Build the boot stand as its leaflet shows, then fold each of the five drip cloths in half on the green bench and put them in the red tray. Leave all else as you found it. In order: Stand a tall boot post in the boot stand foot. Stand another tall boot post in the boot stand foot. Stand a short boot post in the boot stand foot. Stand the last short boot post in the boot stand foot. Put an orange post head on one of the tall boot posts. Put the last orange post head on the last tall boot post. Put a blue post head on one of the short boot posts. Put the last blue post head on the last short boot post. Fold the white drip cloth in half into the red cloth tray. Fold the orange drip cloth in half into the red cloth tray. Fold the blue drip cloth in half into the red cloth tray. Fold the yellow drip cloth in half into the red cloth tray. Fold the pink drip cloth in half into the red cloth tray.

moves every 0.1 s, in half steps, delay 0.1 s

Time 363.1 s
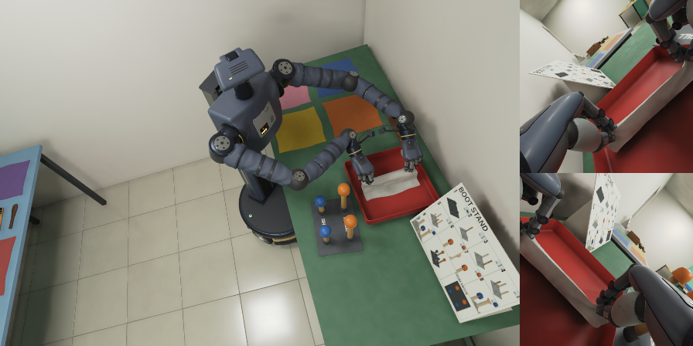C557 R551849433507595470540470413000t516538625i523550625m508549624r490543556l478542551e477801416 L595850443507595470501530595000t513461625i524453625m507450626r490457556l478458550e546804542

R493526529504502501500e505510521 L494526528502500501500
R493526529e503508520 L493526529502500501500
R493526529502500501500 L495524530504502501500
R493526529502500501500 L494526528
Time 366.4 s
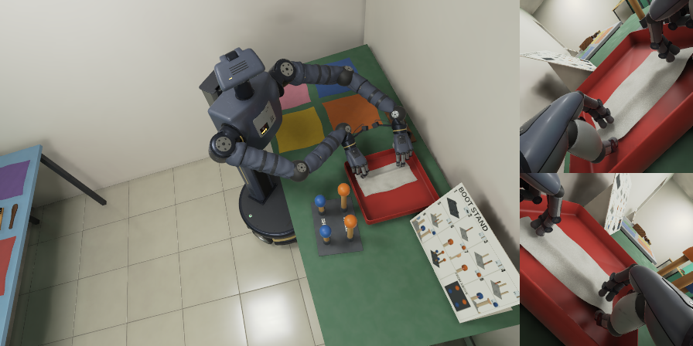C557 R547863452506597474539474412022t515528624i524565626m506565625r490540566l478539559e477809432 L592863462506596474502526597022t515472624i524434625m506434626r490460566l478461559e542808556

R500500500
hold
R499496502502500501500 L499496502502500501500
R499490504 L499490504e507486505
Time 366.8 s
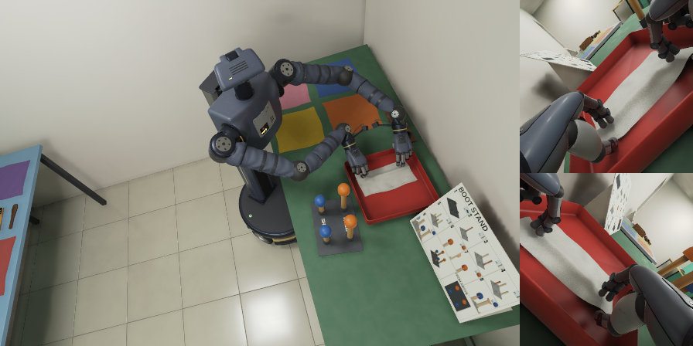C557 R547863452506597475539474412022t515528624i524565626m506565625r490540566l478539559e477809432 L592863462506597475502525597022t515472624i524434625m506434626r490460566l478461559e542808557

R497482507504500500500 L499482508504500501500
R496474511 L498474512504500501500
R494466511506498502500 L495466513506498502500
R493456506507494503500e507478477 L493456512508494501500
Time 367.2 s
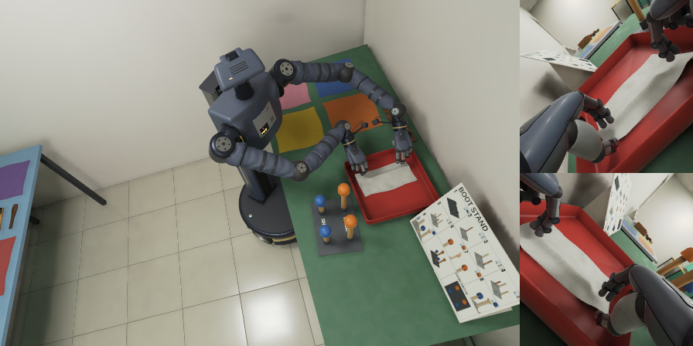C557 R547859454506597477539477411022t515528624i524565626m506565625r490540566l478539559e478808431 L591859464505597477501523597022t515472624i524434625m506434626r490460566l478461559e543805558

R494450498509492504500 L492450510510492502500
R492448493509490504500 L488446508509490504500
R489448489509486504500e495474451 L484446509509486504500
R484452485509482504500e496462443 L477452510509484504500
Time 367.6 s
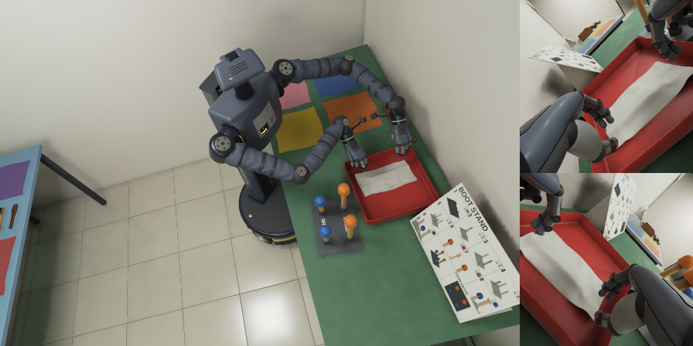C557 R545848454504599484546484413022t515528624i524565626m506565625r490540566l478539559e478804424 L589848467505599484494516599022t515472624i524434625m506434626r490460566l478461559e544799563

R479458483509480504500e492458437 L469458514509480504500
R474464484509478504500e487458437 L462464516507478503500
R472470483507478503500e482462440 L458468514507478503500
R472474483507478505500 L458474516507478505500
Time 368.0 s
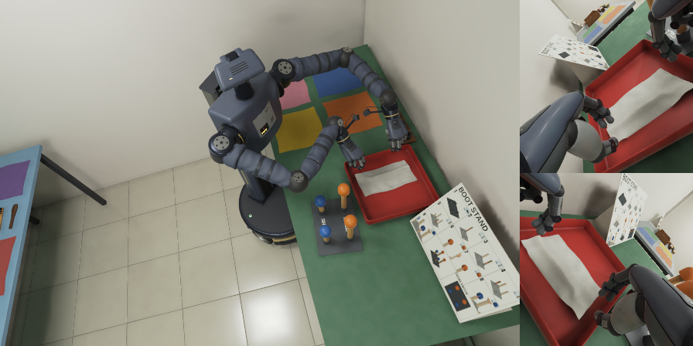C557 R540840451504600491559490420022t515528624i524565626m506565625r490540566l478539559e477795412 L582840470505599491479510597022t515472624i524434625m506434626r490460566l478461559e544792569

R476478484507480505500 L461476513507478505500
R482480487505482504500 L468480511505482504500
R486484491503486503500 L474486507503486503500
R490488492504490501500 L481490506503490503500
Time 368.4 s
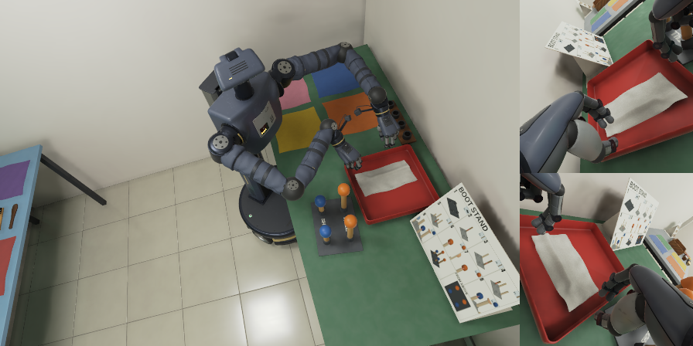C557 R536835448503600496570495429022t515528624i524565626m506565625r490540566l478539559e472791402 L575835473503600496465505593022t515472624i524434625m506434626r490460566l478461559e543788574

R493494495504494501500 L488492504
L495496502502498501500
R500500500
hold
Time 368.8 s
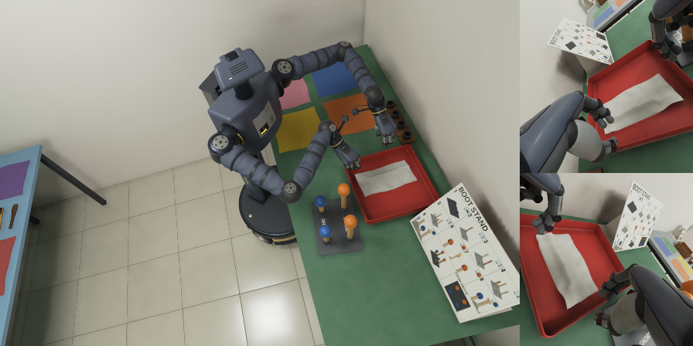C557 R534834447502600498573497432022t515528624i524565626m506565625r490540566l478539559e470791399 L572834474502600497461503592022t515472624i524434625m506434626r490460566l478461559e542787575

hold
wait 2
L499498497
hold
hold
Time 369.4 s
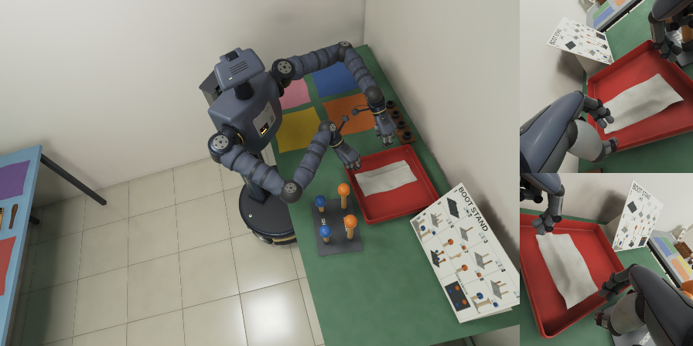C557 R535834447502600498573497431022t515528624i524565626m506565625r490540566l478539559e470791399 L572834474502600497461503592022t515472624i524434625m506434626r490460566l478461559e542787575

L498500499
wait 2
B500500506
L500500500 B500500516
B500500529
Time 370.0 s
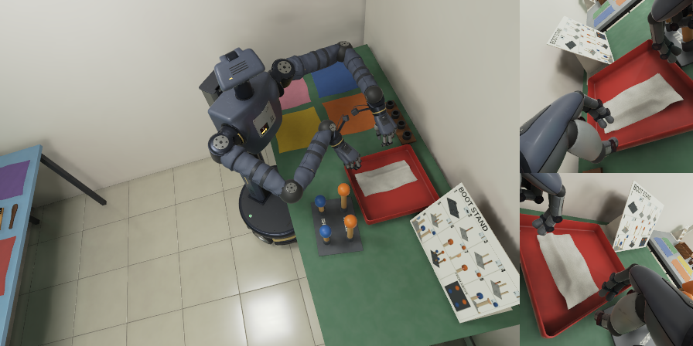C557 R535834448502600498573497432022t515528624i524565626m506565625r490540566l478539559e471791399 L572834475502600498460503592022t515472624i524434625m506434626r490460566l478461559e542788575

L500500504 B500500541
R500500504 B500500551
L500500504 B500500559
B500500566
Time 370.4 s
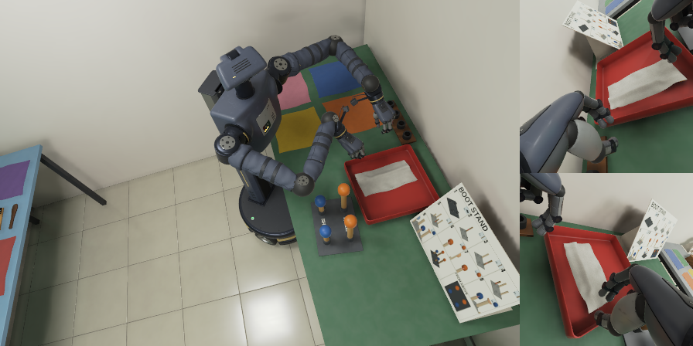C557 R540834461502600498580497440022t515528624i524565626m506565625r490540566l478539559e482791405 L575834491502600498451503587022t515472624i524434625m506434626r490460566l478461559e533787588

R499498502 B500500573
B500500577
B500500579
B500500579
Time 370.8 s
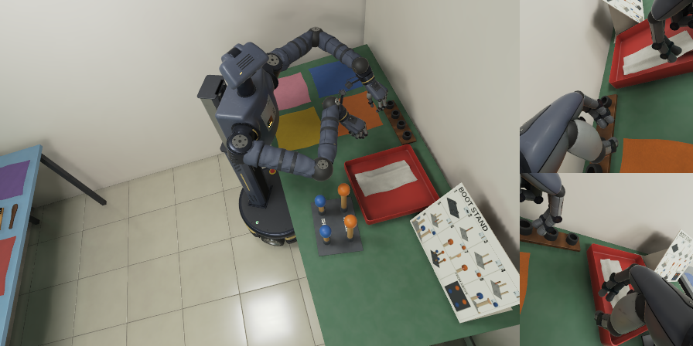C557 R547834490503600498592497461022t515528624i524565626m506565625r490540566l478539559e501791420 L573834528503600498432503573022t515472624i524434625m506434626r490460566l478461559e512787609

B500500578
L498498499 B500500574
B500500569
B500500562
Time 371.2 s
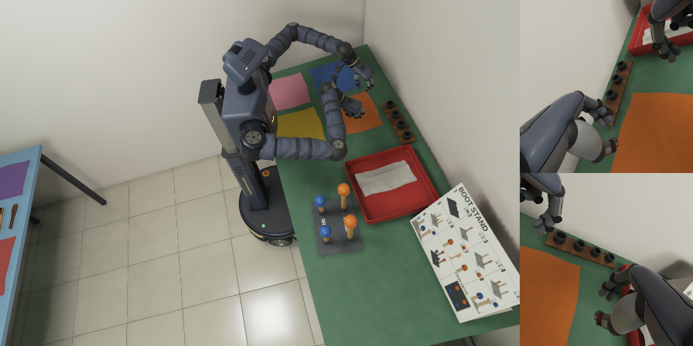C557 R546834515503600499598497480022t515528624i524565626m506565625r490540566l478539559e518791440 L565834557503600499418503558022t515472624i524434625m506434626r490460566l478461559e485787627

R501500498 B500500554
L501500498 B500500545
B500500534
L501500496 B500500522
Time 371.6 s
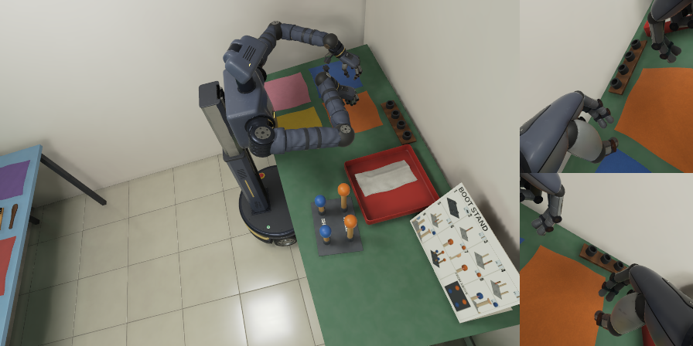C557 R542834537503600499600497498022t515528624i524565626m506565625r490540566l478539559e527791456 L552834582503600499409503542022t515472624i524434625m506434626r490460566l478461559e464787636

R501500496 B500500510
L501500496
R500500496
hold
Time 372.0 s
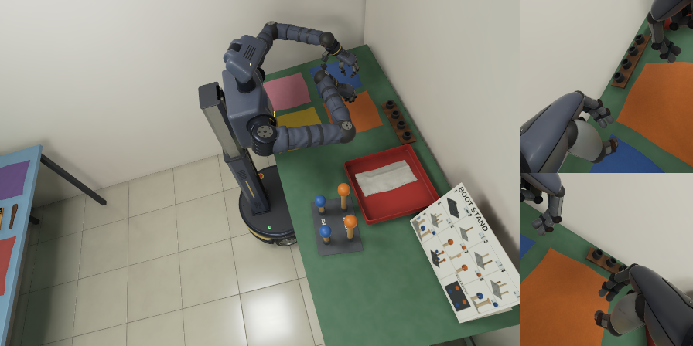C557 R541834540503600500600497501022t515528624i524565626m506565625r490540566l478539559e529791460 L550834585503600500408503540022t515472624i524434625m506434626r490460566l478461559e458788637

L500498500
hold
hold
R504506495500498500500t500498500i500503500m500503500 L500506496500498500500t500504501i500497501m500497500
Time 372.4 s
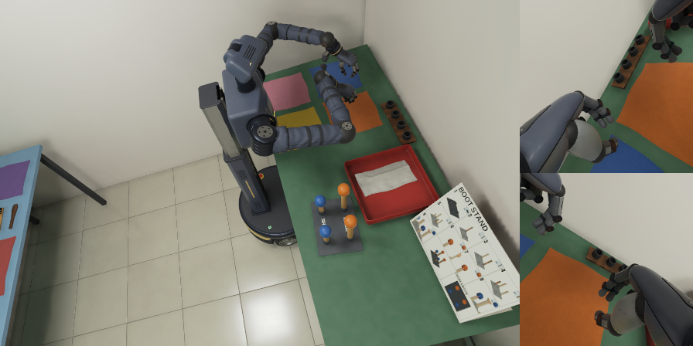C557 R541834540503600500600497501022t515528624i524565626m506565625r490540566l478539559e529791460 L550834585503600500408503540022t515472624i524434625m506434626r490460566l478461559e459787637

R506512489500494500500t500490500i500510500m500510500 L497512490500494500500t500510501i500490501m500490500
R511520483499490502500 L495520485499490502500t500510500i500491500
R517524479501486503500 L494526481501486503500
R521532472501484503500 L494532476501484503500
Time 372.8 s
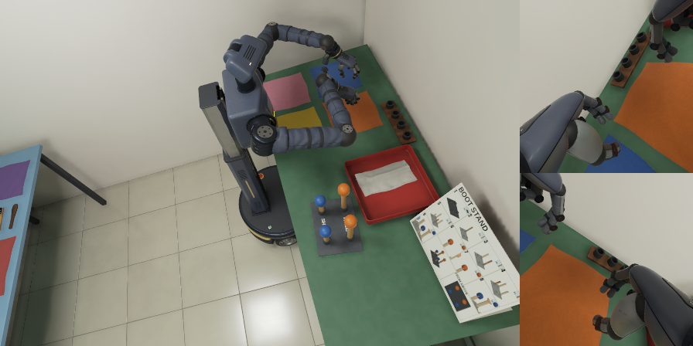C557 R543837537502600499600498506039t515520624i524574626m506574625r490540566l478539559e529792457 L550837583503600499406503535040t515480625i524426626m506426626r490460566l478461559e459789636

R525538467501480503500 L494538472501480503500
R528542466501478503500 L491544467499478504500
R531546464501476503500 L490546464499476504500
R531550464499476504500e493508446 L490550464501476503500
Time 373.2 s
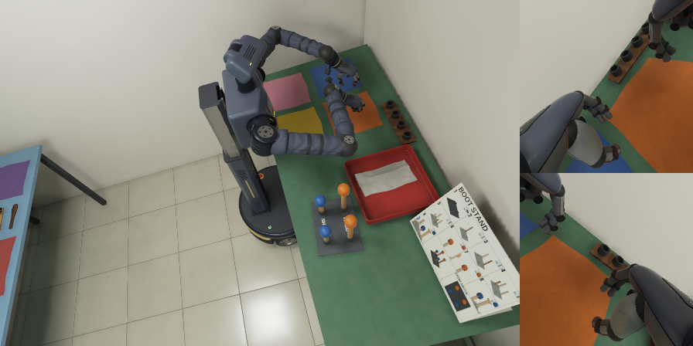C557 R548845531500600500598500521042t515518624i524575626m506575625r490540566l478539559e529794445 L548845576500600500402500520042t515482624i524425625m506424626r490460566l478461559e462793634

R527554468499478504500e492508454 L491554467501478503500
R519556477501484503500e490516469 L494556476499484502500
R511556487502490501500e490522481 L497556486499490502500
R505550493e491522495 L498550493
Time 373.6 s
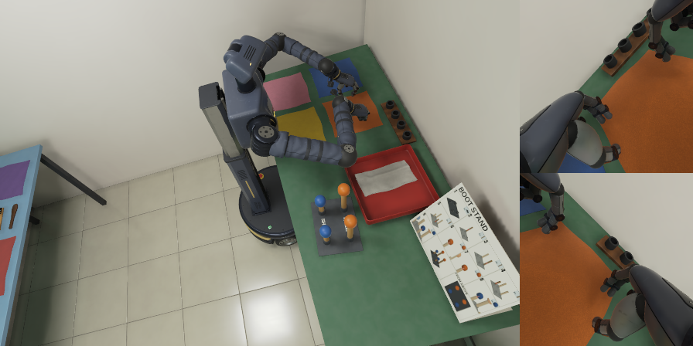C557 R554857525498600500594502535042t515518624i524575626m506575625r490540566l478539559e527797436 L547857570498600500400499506042t515482624i524425625m506424626r490460566l478461559e466801630

R501542498 L499542497
R500532500500500500500 L498532499
R500522500 L498524499
R500514500 L500516500
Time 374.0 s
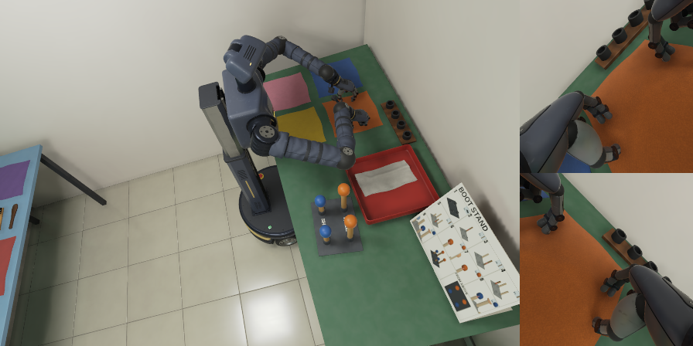C557 R554865524498600500593502536042t515518624i524575626m506575625r490540566l478539559e525801435 L546865570498600500400498505042t515482624i524425625m506424626r490460566l478461559e466805628

R500510500 L500510500
R500510500 L500508500
R498510499 L500510500
R498510499
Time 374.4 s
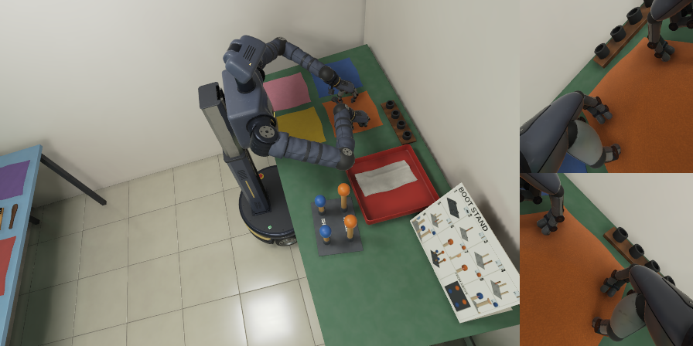C557 R554867524499600500593501536041t515518624i524575626m506575625r490540566l478539559e525803436 L547867570499600500400499505042t515482624i524425625m506425625r490460566l478461559e466806627

hold
Rm500501500
Li500498500
Rt500505500i500496500m500497500 Lt500496500i500503500m500503500
Ri500495500m500496500 Lt500495500i500504500m500504500
R498512499m500496500
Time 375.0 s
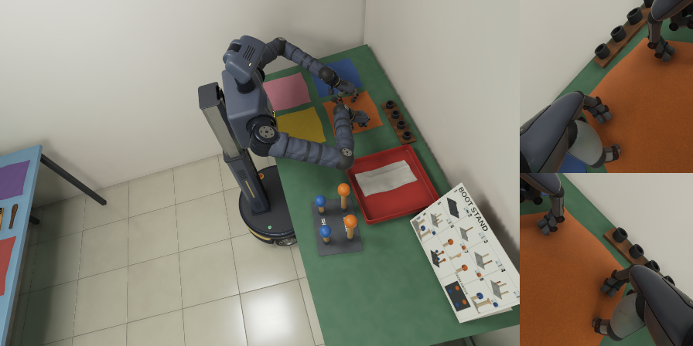C557 R554867524499600501593500536039t515520624i524574626m506574625r490540566l478539559e525803436 L547867570499600500400499505040t515481624i524426625m506426625r490460566l478461559e466806627

R498512499t500504500i500494500m500496500 L497510501t500495500i500504500m500504500
Rt500504500i500497500m500496500 Li500504500m500504500
Ri500499500m500496500 Lt500496500i500504500m500505500
Rt500505500m500496500 Lt500495500i500505500m500505500
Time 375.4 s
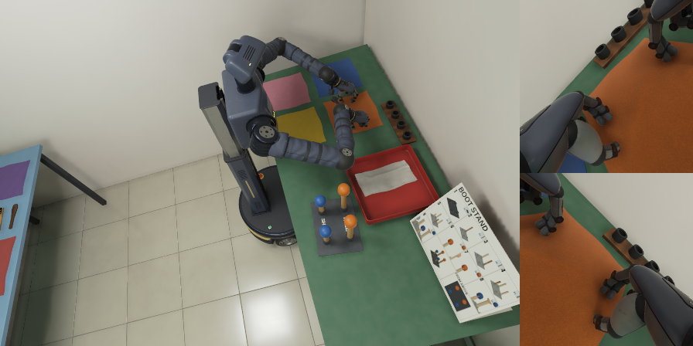C557 R554867525500600501593500536032t515523624i524573626m506569625r490540566l478539559e525803436 L547867570499600500400499505035t515478624i524427625m506429625r490460566l478461559e466806627

Rm500496501 Lt500495500i500501500m500505500
Rt500505500m500496501 L497508501t500495500m500505500
R499510497t500506500m500495500 Lt500495500m500505500
Rt500507500m500499500 L498510499t500494500m500505500
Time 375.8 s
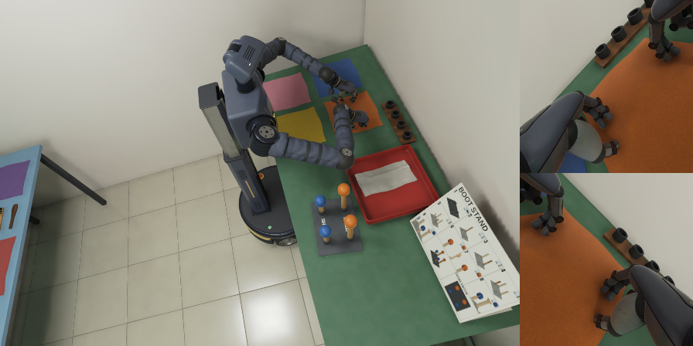C557 R554867525499600501593500536030t515524625i524573626m506566626r490540566l478539559e525803436 L547867570499600499400499505029t515475625i524426626m506435625r490460566l478461559e466806627

Rt500507499 Lt500493499m500505500
R496512499t500507499 Lt500498499i500501500m500505500
Rt500508499 L499508502m500505500
Rt500504500 Lm500505500
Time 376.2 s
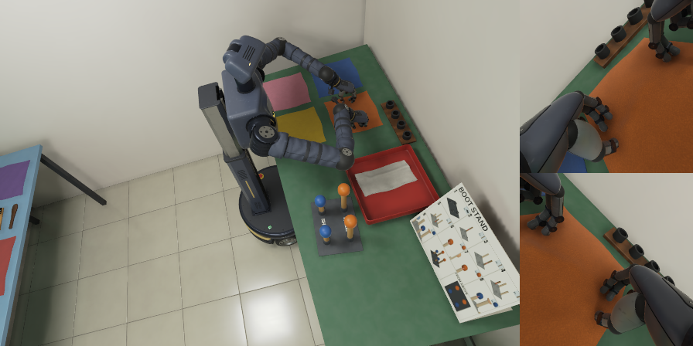C557 R554867524499600500593501536026t515528625i524573626m506566626r490540566l478539559e525803436 L547867570499600499400499505024t515472625i524426626m506441625r490460566l478461559e466806627

Rt501513497i499493499m500494498r500500499l501500499 Lm500505500
Rt503524491i499487497m500488495r500500497l501500497 L500510500m500505500
R501510498t504532486i498483495m499484493 Lm500505500
Rt503525489r500500497 Lm500505500
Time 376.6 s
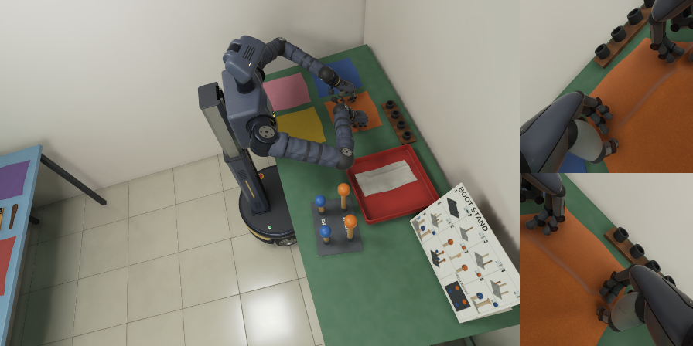C557 R554867525499600500593501536005t516543621i523567625m506558623r490540564l479539558e525803436 L547867570499600499400499505021t515473624i524427625m506447625r490460566l478461559e466806627

R499508497t501513494m499492497r500500497l501500498 L496510500m500505500
R499508497i499493498l501501498 Lt500494499i499503499m500503498
R499510497t501512494i499492498m500491497r500500497l500500498 Lt501482495i499509498m499508495r500500498l501500498
Rt501513494i499491498r500500497l500500498 Lt503473490i498515496m499513492r500500497
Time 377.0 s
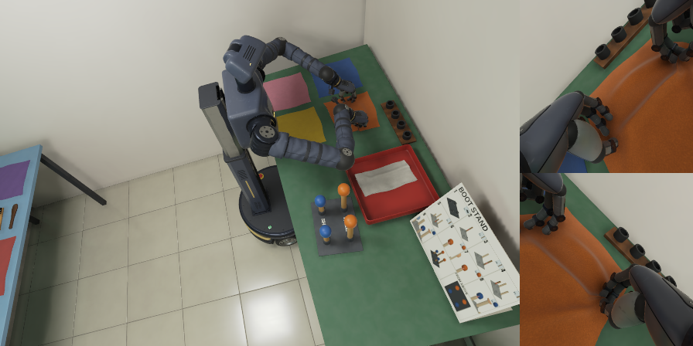C557 R554868525499600500593501536000t517548619i523562623m505557623r490540561l480540555e525803436 L547867570499600500400499505016t515470624i524428625m506450625r490460566l478461559e466806627

Rm500490496l500500498 L496508500t503476490i498516496l501499497
Rt501514494i499491498r500501497l500501498 Lt502484493m500508496r500500497
R497512497t501515493i499491497m500490496 Lt500494498i499507499r500500497l501499498
R500500500500500500500i499490497l500501499 L500500500500500500500t497518509i501496503m501490507r500500503l500501503
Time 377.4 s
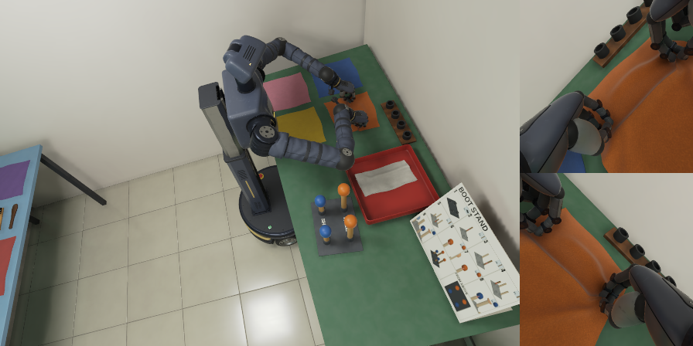C557 R554867525499600501593501536000t517548620i522561624m505557623r490541558l479540553e524803436 L547868569499600499400499505000t518447616i522439623m505461619r490460562l479460556e466807627

Rm500489495r499501499l500501499 Lt497515509i501498503m501492507l500501504
R502502501t501516492 Lt497511507i501499502
Ri499489497r499501499l500501499 L500504500t498502502i501501501
Rr500501499 Lt498498501i501503501
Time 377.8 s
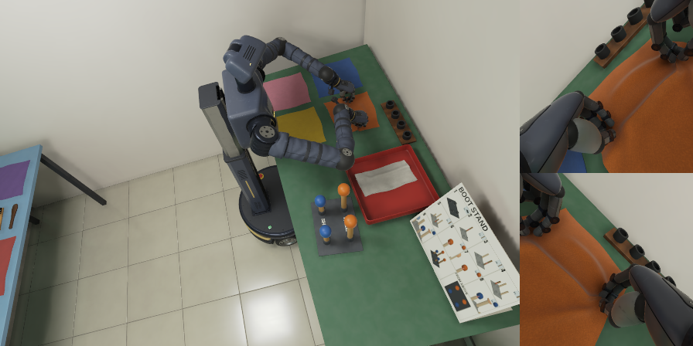C557 R554867525499600501593500536000t517548620i523561624m506556624r490542557l478541551e524803436 L547867570499600499400499505000t517458624i523440625m506455625r490460566l479461559e465806627

Rm499489495r500502499 Lt498498501i501504501
Rt501517492m499488495 Li501504500
Lt497497500i500506500
Ri499489496 Li500507499
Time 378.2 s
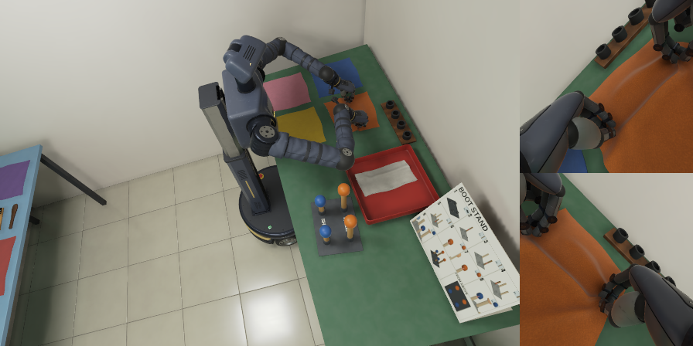C557 R554867525499600501593500536000t517547621i523560625m505555624r490543556l478542551e524803436 L547867570500600500400500505000t518455625i524443626m506454625r490460566l479461560e466806627

Rt501518491m500489494 Lt498496498i499504498m500502498
Ri498488496 Lt499484493i498510495m499507495r500499498l500500498
Lt501474487i496514493m498512492r500500497
Lt501472486i496516493m499512492l501500497
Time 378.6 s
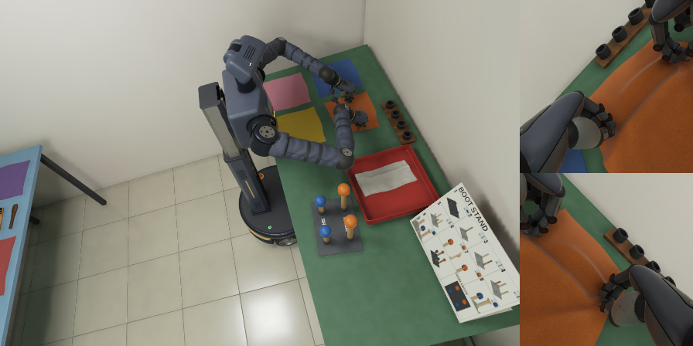C557 R554867525499600501593500536000t518548621i524560625m505555624r490543556l478542551e524803436 L547867570500600500400500505000t517453624i524444626m506455624r490460566l479461559e466806627

Lt502475487m499510494r500500497l501499497
Lr500500497
Rt501519491 Lr500500497l500500498
Lr500500497l500500498
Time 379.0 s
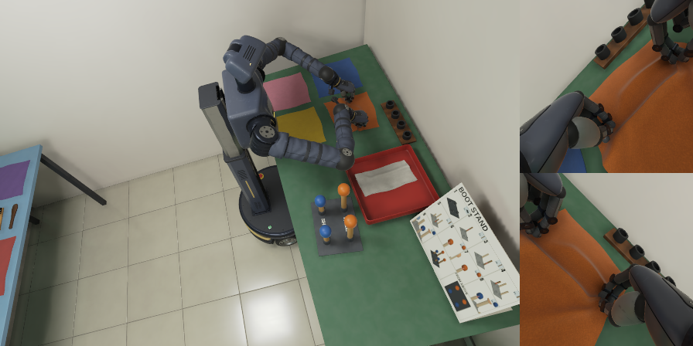C557 R554867525499600501593500537000t518548621i523560625m505555624r490543556l478542551e524803436 L547867569500600499400500505000t516449623i523444626m505461621r490460562l479460556e466806627

Rm500488494 Ll500500498
Ri498487495 Lr500499497l500499498
Rt501519490 Ll500499498
hold
Lr499499499l500499499
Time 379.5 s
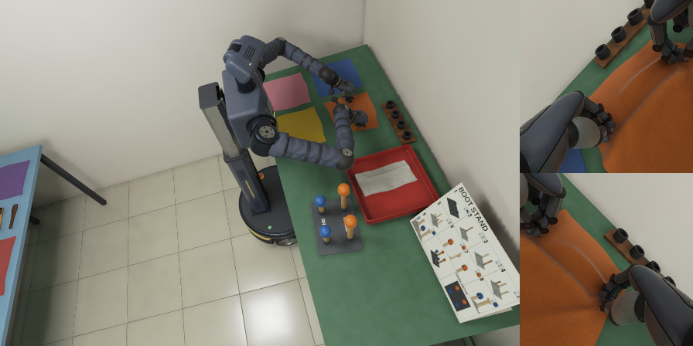C557 R554867525499600501593500537000t518548621i523561625m507555625r490543556l478542551e524803436 L547867569500600499400500505000t516449623i523444626m505461621r491459558l479459552e466806627

Lr499499499l500499499
hold
Lr500499499
Lr500498499
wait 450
R500500500 L497498501t502480490i498515494m500503498
R500498500 L496488500t500500499i500501499m501487504r500501502l501501502
R502492501 L498480499t499529503i502480501m502468506r500502506l501502505
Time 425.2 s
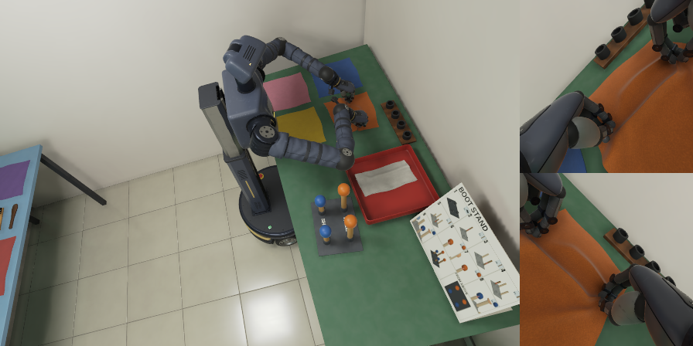C557 R554867525499600501593500537000t518548621i523561625m507555625r490543556l478542551e525803436 L547867569499600499400499505000t516449623i523444626m505461621r490457556l478458551e465806627

R500486500 L498476499501500503500t499542502i501476500m501459505
R500484500 L499476497t498538503i500476500r500501504l500501504
R500482500 L499478497t499523499i499486499m500482499r500500502
R500482500 L498488499m500491499r500500502l500500502
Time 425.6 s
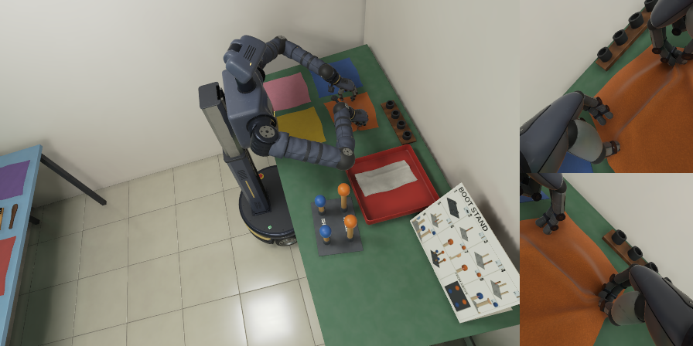C557 R554865525499600501593501536000t518548621i523561625m507555625r490543556l478542551e525802436 L546862569498600500400498505045t515483625i525422626m506423626r490459562l479460556e466805628

R500482500498500499500 Lr500500502
R500484500 Lr500500502l500500502
R499484502 Lr500500502
R500488500
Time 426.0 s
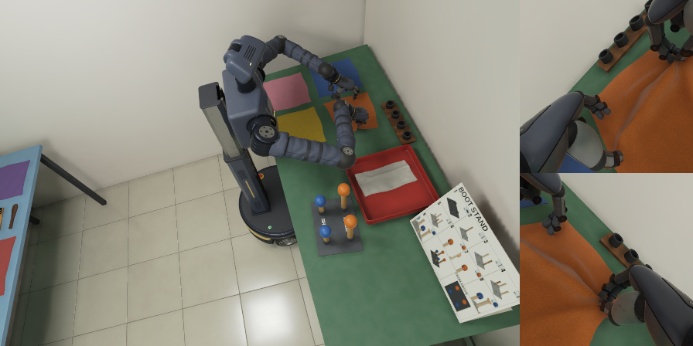C557 R554861525499600500593501536000t518548621i523561625m507555625r490543556l478542551e526800436 L546861569498600500400498505062t515492624i524415626m506415625r490459564l479461558e466804628

R500492500 Lr500501501l501500501
R500496500 Lr500501501
hold
hold
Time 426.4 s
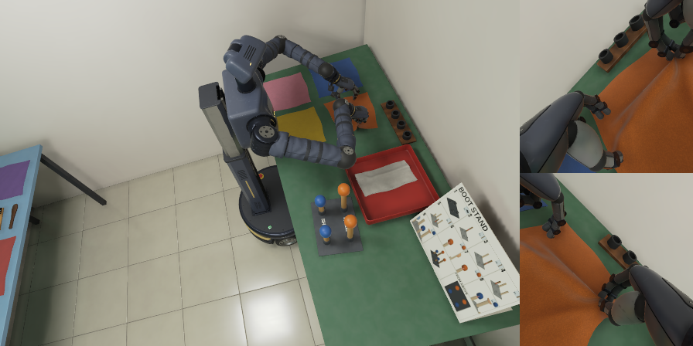C557 R554859525499600500593501536000t518548621i523561625m507555625r490543556l478542551e526800436 L546861569498600500400498505062t515492624i524415626m506414625r490460566l479461559e466804628

L501508498501496498500
L501516496499492497500
L501522496
L501524498
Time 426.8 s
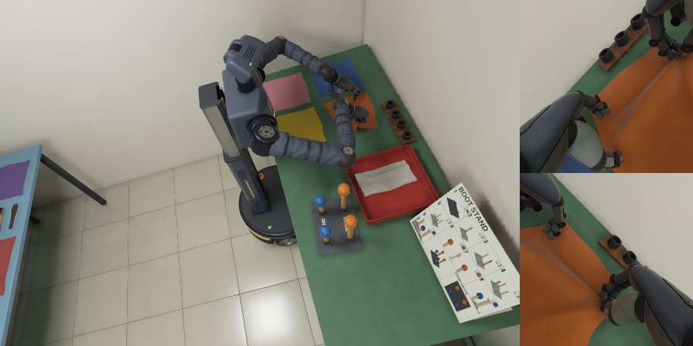C557 R554859525499600500593501536000t518548621i523561625m507555625r490543556l478542551e526800436 L546863569499600500400499502062t515492624i524415626m506414625r490460566l479461560e466805628

L500522500
L500516500
L500512500
L500510500
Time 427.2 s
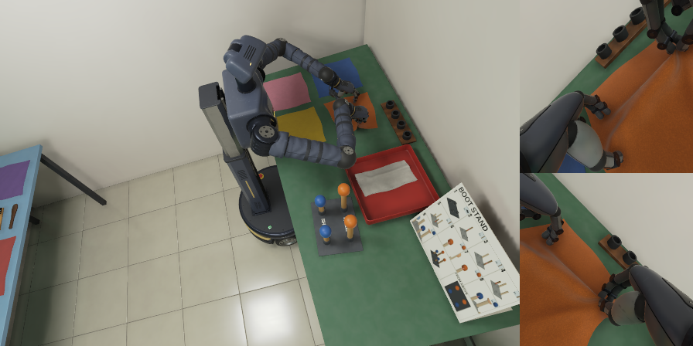C557 R554859525499600500593501536000t518548621i523561625m507555625r490543556l478542551e526800436 L547867569499600499400499501062t515492624i524415626m506414625r490460566l479461560e466807627

hold
Li500499500
hold
L498508499501498503500i500498500m500499501
hold
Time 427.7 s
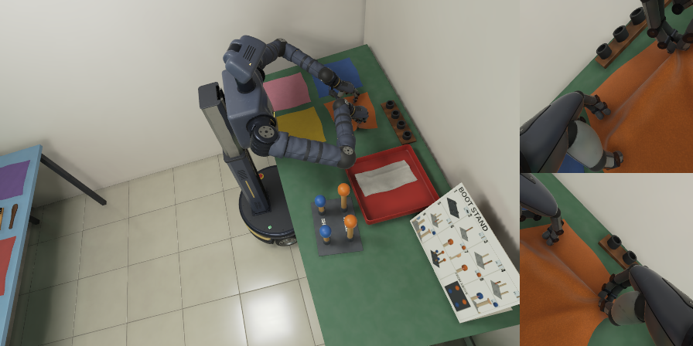C557 R554859525499600500593501536000t518548621i523561625m507555625r490543556l478542551e526800436 L547867569500600499400500501062t515492624i524416625m506415625r490460566l479461560e466808627

Li499498500
Lt500495501i500503500m500504501
Lt500494500i500505500m500505500
hold
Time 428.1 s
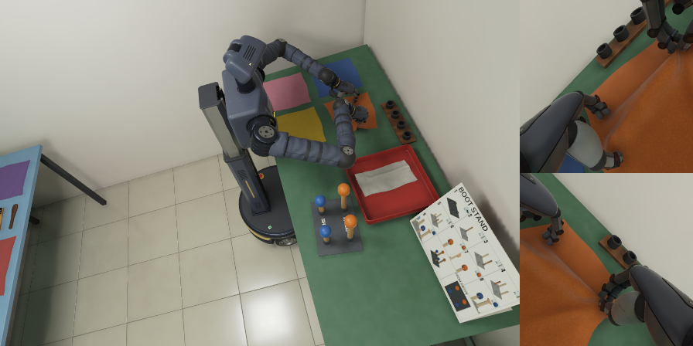C557 R554859525499600500593501536000t518548621i523561625m507555625r490543556l478542551e526800436 L547867569500600500400500501061t515492624i524416625m506415625r490460566l479461560e466808626

L497508501i500505500m500505500
Lt500496500i500505500
Lt500496500m500505500
Lt500496500i500505500
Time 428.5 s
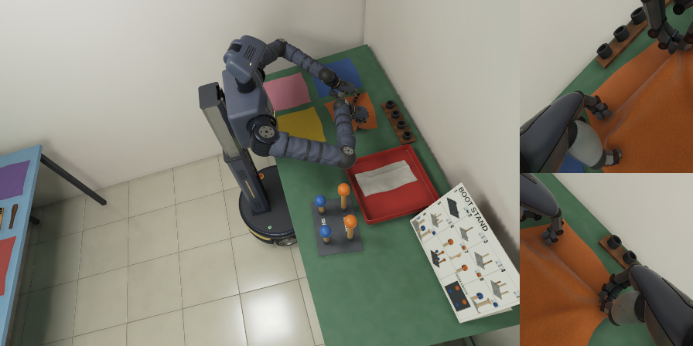C557 R554859525499600500593501536000t518548621i523561625m507555625r490543556l478542551e526800436 L547867569500600500400500501055t515488624i524419626m506417625r490460566l479461560e466808626

Lt500496500i500505500m500505500
Lt500496500i500505500m501500500
Lt500496500
Lt500496500i500506500m500499500
Lt501496499i499504499m500503499
Lt501485497i499510498m499509498r500500498l500500498
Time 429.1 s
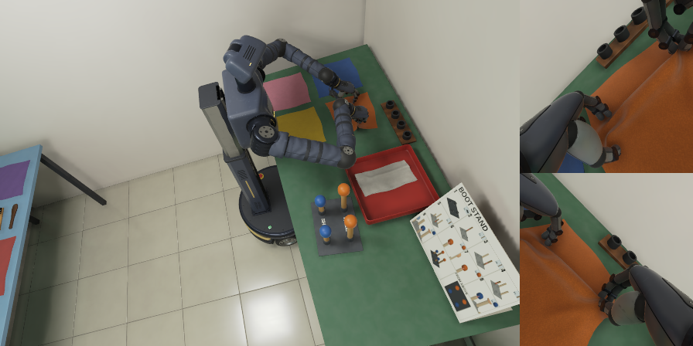C557 R554859525499600500593501536000t518548621i523561625m507555625r490543556l478542551e526800436 L547867569500600499400500500048t515483624i524421626m507418625r490460566l479461560e466808626

Lt502474494i498516497m499514497r500500497
Lt502473493i498518497m499514497l500500497
L496508500t502480494i498517497m500512498r500500497
Lt501488496i499514498m500509499r500500497l501500498
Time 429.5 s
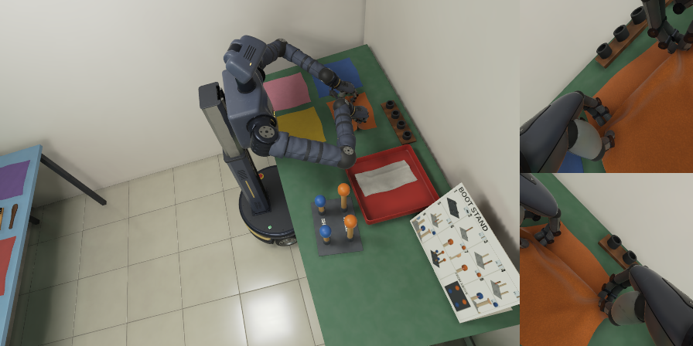C557 R554859525499600500593501536000t518548621i523561625m507555625r490543556l478542551e526800436 L547868569500600499400500500010t517457619i523433624m506432622r490460563l479461557e466808626

Lt500493498i499512498m500507499l501499498
Lt500494498i499511498m500506499r500500497l501499498
Lt501492497i499512497m500507499l500500498
Lt501490496i499513496m500507498r500499497l500500498
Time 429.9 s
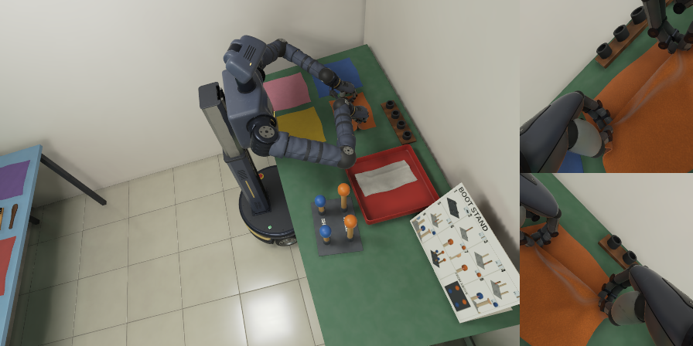C557 R554859525499600500593501536000t518548621i523561625m507555625r490543556l478542551e526800436 L547867569500600499400500500000t517453618i522438624m506439622r490460560l479460555e466808626

Li499514496m500507498l500500498
Lt501488495m500508497r500499498l500499498
R500498500 Li499515495
R501494498501500498500 L496500500502502501500i498515495m499508497r499499499l500499499
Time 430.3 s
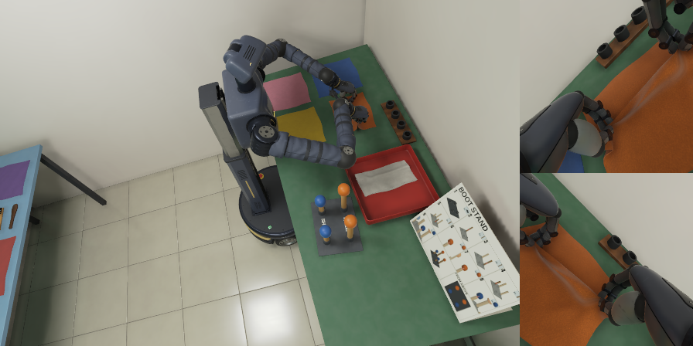C557 R554859525499600500593501536000t518548621i523561625m507555625r490543556l478542551e526800436 L547867569500600499400500500000t518453619i523439625m506441623r490459557l479459552e466808626

R501486498 L496490500t500487494r499499499l500499499
R503478499501500498500 L499476502500502500500i497516495m499509496
R502472501501498498500e507480498 L502462501501504498500t501486494r500499499
R500464500500498496500 L502450501501504496500
